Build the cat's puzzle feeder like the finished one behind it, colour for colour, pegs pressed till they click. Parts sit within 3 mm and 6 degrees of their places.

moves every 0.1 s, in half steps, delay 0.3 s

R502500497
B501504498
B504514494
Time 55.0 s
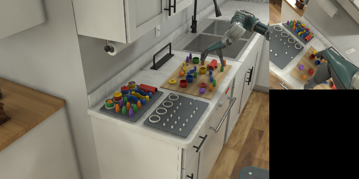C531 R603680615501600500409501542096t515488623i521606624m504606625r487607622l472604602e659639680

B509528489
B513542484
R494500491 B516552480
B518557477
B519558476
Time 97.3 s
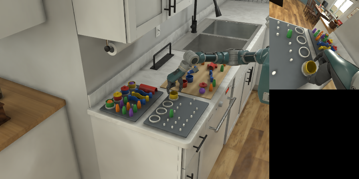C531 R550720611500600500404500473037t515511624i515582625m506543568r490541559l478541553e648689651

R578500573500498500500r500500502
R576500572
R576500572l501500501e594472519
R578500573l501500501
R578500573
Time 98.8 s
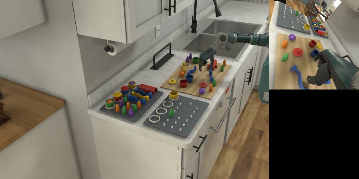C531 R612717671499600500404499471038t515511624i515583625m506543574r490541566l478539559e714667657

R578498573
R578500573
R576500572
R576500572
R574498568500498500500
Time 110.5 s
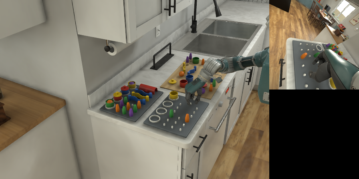C531 R571715570499600500405499470013t515527624i516566625m506544571r490540561l478540555e641697643

R557500586m500500502r500500502
R557500586r500500502
R556500587
R558500589r500500501
R559500587
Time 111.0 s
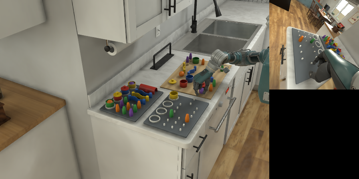C531 R587715594500600500405499470014t515527624i515567625m506544574r490540565l479539560e670691656

R557500586
R556500587
R556502587
R556502585
R554504581
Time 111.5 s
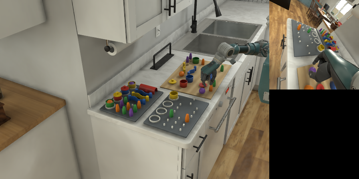C531 R602715618500600500405499470014t515527624i515567625m506544574r490540566l479539560e702677659

R542508566
R530510548
R516508523
hold
hold
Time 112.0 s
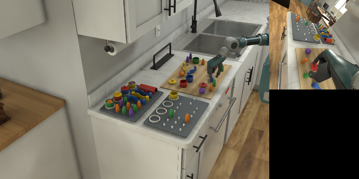C531 R616716639500600500405499470014t515527624i515567625m506544574r490540566l479539560e719662655

hold
hold
hold
hold
hold
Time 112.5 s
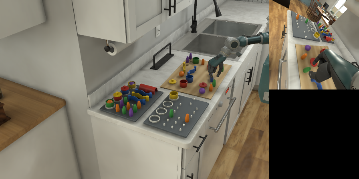C531 R617717642500600500405500470014t515527624i515567625m506544574r490540566l479539560e720661655

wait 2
R501520496
R501542496
R501546496
R501536498
R501520498
hold
R501498496
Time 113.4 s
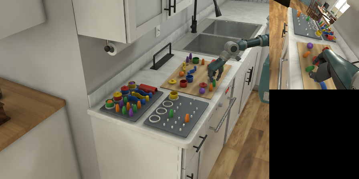C531 R617725641500600500405500470014t515527624i515567625m506544574r490540566l479539560e719663655

R501498496
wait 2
Rt500505500i500495500
hold
Ri501494500
Rt500504500i501494500
Rt500501499i500497499
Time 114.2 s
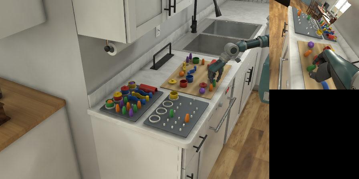C531 R617726641500600500405500470010t515529624i515564626m506544574r490540566l479539560e719664655

Rt501506498i501494498m500500499r500500499l500501499
Rt501511497i501491497m500500497r500500497l501500497
Rt501512497i501490497l501501497
R499486497t501512497i502490497m500500497r500500497
R501462496i502489496m500500497r500500497l501500498
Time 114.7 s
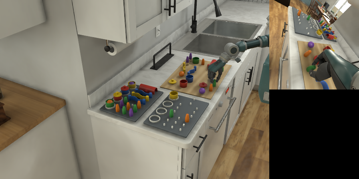C531 R617726641500600500405500470006t515531624i516560625m506544574r490540565l478539559e719664655

R495438487m500500497l500500498
R484422470m500500497r500500497l500500498
R468428448
R454452427m500500497r500501497l500501498e444542522
R445478411e416556522
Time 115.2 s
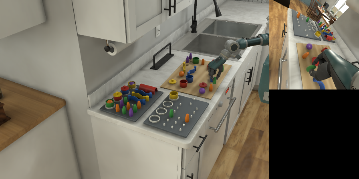C531 R616717640500600500405500470005t515532624i516560625m507544569r490540561l479540555e719663655

R443492407m500500497r500501498l500501498
R444498405
R444498405t502511497m500501498r500501499l500501499
R444498405
R444500405
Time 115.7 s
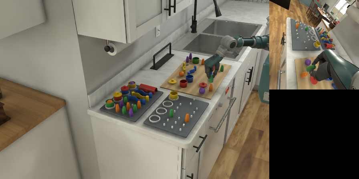C531 R603708620500600500405500470005t515532624i516560625m507544565r490541557l478541552e696678660

R444500405m500500499r499501499l500500499
R444500405
R444498405
R443498407
R443498407
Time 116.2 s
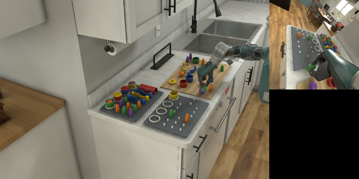C531 R587708595500600500405500470006t515532624i516560625m507545563r490542556l478542551e662690655

R444500405
R444500405
R446500406e415494436
R444498408
R444498408
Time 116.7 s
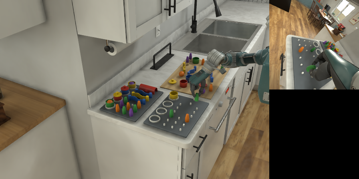C531 R572708571500600500405500470006t515532624i516560625m507545562r490543556l478542551e633693640

R447510412
R452532418
R465548442
R486554471
R499542494
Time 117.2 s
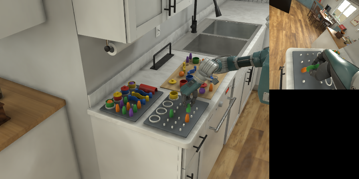C531 R556710547500600501405500470006t515532624i516560625m507545562r490543556l478542551e616691621

R502522501
hold
hold
hold
hold
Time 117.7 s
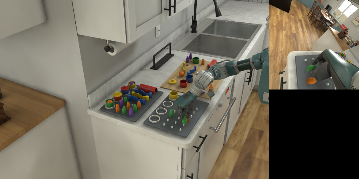C531 R553720541500600500405500470006t515532624i516560625m507545562r490543556l478542551e616696618

hold
hold
R503498499
hold
hold
R501500498
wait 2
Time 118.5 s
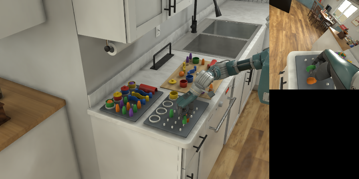C531 R553720542500600500405500470006t515532624i516560625m507545562r490543556l478542551e616696618

R498504499
R497510498
R498514499
R501516498
R501510498
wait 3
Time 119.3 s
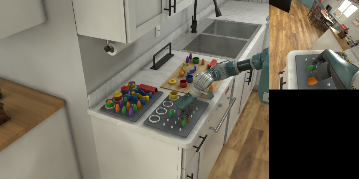C531 R553723542500600500405500470006t515532624i516560625m507545562r490543556l478542551e617697618

hold
R501512498t502514496i502488496
R501522498i502487496
R501528498
R501530498
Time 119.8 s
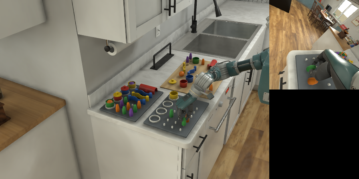C531 R553723542500600500405500470006t515532624i516560625m507545562r490543556l478542551e617697618

hold
Rt501514496i502486495
R501512498
R501506498
R501506498
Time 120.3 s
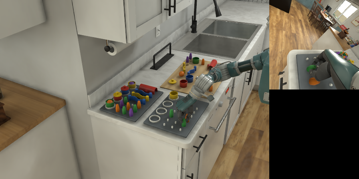C531 R553725542499600500405499470006t515532624i516560625m507545562r490543556l478542551e618699617

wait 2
R501506498t500507498i501493498
R501504498t500499500i500499500
Ri500501500
R501502498t500499500i500502500
Rt500499500i500502500
R503494499t500498500i500503500
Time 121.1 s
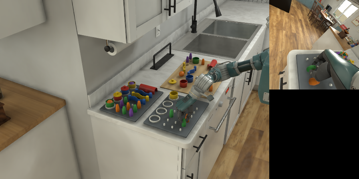C531 R553725541500600500405500470009t515529624i516561625m507545562r490543556l478542551e618698617

R505474503t500497500
R511452512t500498500i499502500m500500502r500499502l500499501e494472515
R529450539i499502500m500499506r500499504l500499504
R548464572i500502500m500499504l501498506
R560480590m500499506r500499506l501500504
R562492594m499500504l500500503
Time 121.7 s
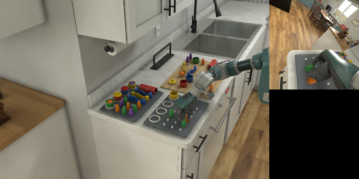C531 R554718544500600500405500470013t515527624i515565625m507545564r490542557l478541551e618695622

R563500592m499501504r500499505l500500502
R563502592m500500502r500500502
R561502591m500500502r500500502l501500501e598488573
R561500591m500500502l501500501
R561500591m500500502
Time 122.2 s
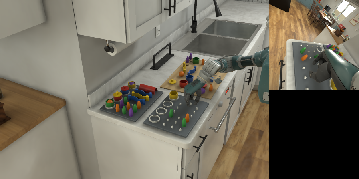C531 R570715568499600500405499470014t515527624i515567625m506544571r490540565l478540558e639695642

R561500591m500500502
R561500591l500499501
R561500591
R561500591
R561500591
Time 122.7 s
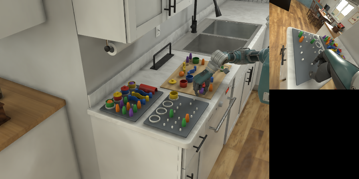C531 R586715593500600500405499470014t515527624i515567625m506543574r490540566l479540559e670689657

R561502591
R558506589
R546508571
R534510550
R516506526
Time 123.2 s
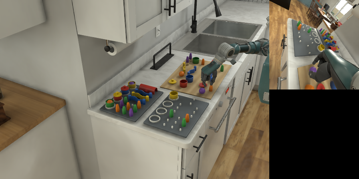C531 R603715619500600500405500470014t515527624i515567625m506543574r490540566l478539559e703675659

hold
R499500497
hold
hold
hold
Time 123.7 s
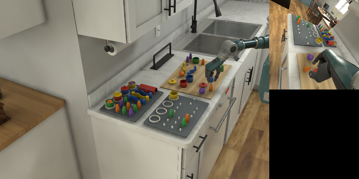C531 R609717628500600500405500470014t515527624i515567625m506543574r490540566l478539559e710670658

hold
R501500496
R499500494
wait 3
R501520496
R499540494
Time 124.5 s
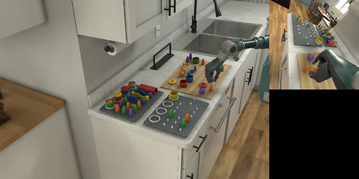C531 R609717628500600500405500470014t515527624i515567625m506543574r490540566l478539559e710670658

R498544496
R499536497
R501520498
R502506497
hold
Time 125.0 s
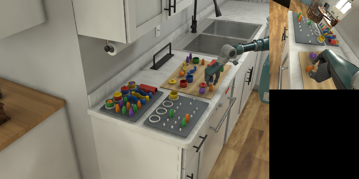C531 R609725628500600500405500470014t515527624i515567625m506543574r490540566l478539559e710673658

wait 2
Rt500505500i500496500
hold
Rt500505500i500496500
Rt500504500i500495500
Rt500504500i500495500
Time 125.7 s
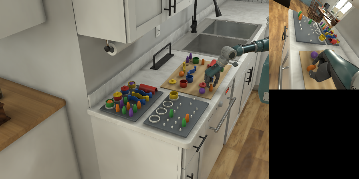C531 R609726628500600500405500470009t515530624i516564625m506544574r490540566l478539559e710673658

Rt500503499i500497499
Rt501507497i501493497m500500497r500500498l501501498
Rt501511496i502490496r500500497
R497486493m500500497r500500497l501501497
R492462487t501511497m500500497r500500497
R477448470i501490497m500500497r500500497l500500498e472502510
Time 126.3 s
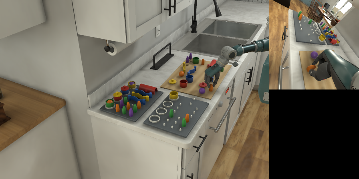C531 R609726628500600500405500470005t515532624i515561625m506544573r490540565l479539558e710673658

R458448442m500500497r500500497l500500498
R438458421
R431474411m500500497r500501497l500501498
R429488409
R430496408m500500497r500501497l500501498
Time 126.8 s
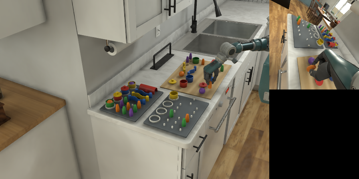C531 R602716619500600500405500470005t515533624i515561625m506544568r490540560l479540555e696678660

R430498408
R430498408m500501497r500501498l500501498
R430498408
R430498408e388512451
R429498409e394506446
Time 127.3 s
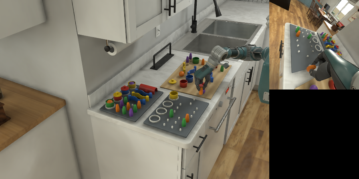C531 R583714596500600500405500470005t515533624i515561625m507544564r490541557l478541552e661690655

R429500409e401504439
R430500408
R430500408
R430504408
R431510411
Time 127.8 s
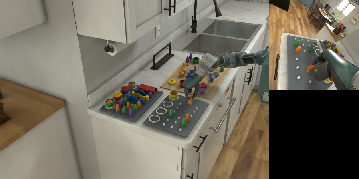C531 R563714572500600500405500470005t515533624i515561625m507545563r490542556l478542551e632692639

R441520423
R460528446
R477526470
R492514490
R501504498
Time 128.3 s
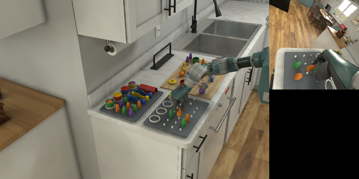C531 R546717550501600500405501470005t515533624i515561625m507545563r490542556l478542551e616693620

hold
hold
hold
hold
hold
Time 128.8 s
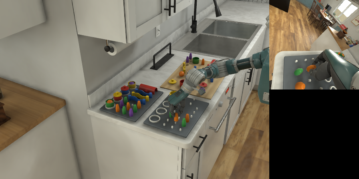C531 R544720548500600500405500470005t515533624i515561625m507545563r490542556l478542551e615693619

hold
hold
R498504499
R497508498
R498514496
R501516496
R501510498
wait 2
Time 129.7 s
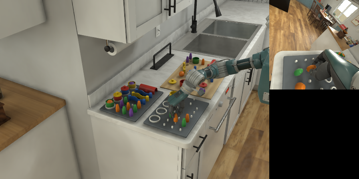C531 R543722548500600500405500470005t515533624i515561625m507545563r490542556l478542551e616695618

R501502498
hold
hold
R501512498t501512496i502488496r500501500
R501522498t501513496i502487496
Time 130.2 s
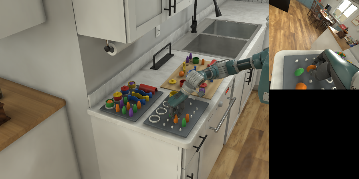C531 R543723548500600500405500470005t515533624i515561625m507545563r490542556l478542551e616695618

R503528499
R502530501
R500530500
R500520500e502502504
R500512500
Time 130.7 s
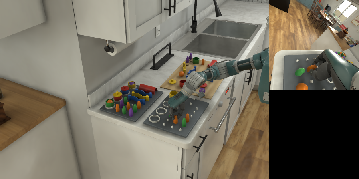C531 R543724547499600500405499470005t514533624i515561625m507545563r490543556l478542551e617696618

R500506500
R500506500
hold
hold
R500506500t501507498i501494498
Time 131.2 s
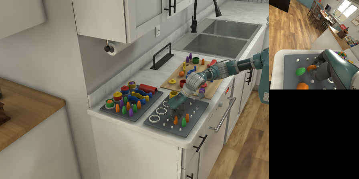C531 R543725547500600500405499470006t515532624i516560625m507545563r490543556l478542551e616695618

R500504500t500499500i500499500
Ri500501500
R503502499t500499500i500502500
R503500499t500499500i500502500
R501494498t500498500i500502500
R501472498
R507450505i500502500m500500502r500499501l500499501
R528450534t500499500m500499506r500497503l500500503
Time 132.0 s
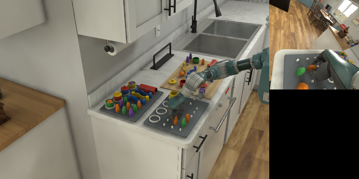C531 R543725548500600500405500470010t515529624i516563625m507545563r490543556l478542551e616695619

R549464566i499502500m500498507r500498506l500499504
R562482586m500498505r500499504l501498506
R566494592m500499504r500500503e574500580
R566500592t500499500r500500502l500500502e582498579
R567500590m500500502r500500502l500500502
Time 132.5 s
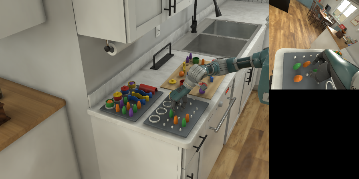C531 R550715557499600500405499470012t515528624i515566625m507543569r490540561l478541554e623693630

R565500589m500500502r500500502
R564500590r500500502
R564502590m499501502r500500502l501499501
R564500590
R565500589
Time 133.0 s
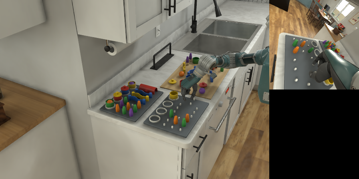C531 R567715582499600500405499470013t514527624i515567625m507542572r490540564l478540559e647692649

R565500589
R564500590
R564500590
R564500590
R564500590
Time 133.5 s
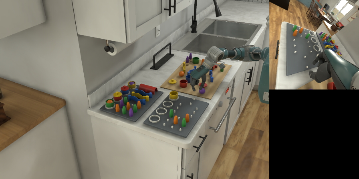C531 R585715607499600500405499470013t514527624i515567625m506543574r490540566l479539560e678686659

R564500590
R565500589
R565500589
R564500590
R564500590
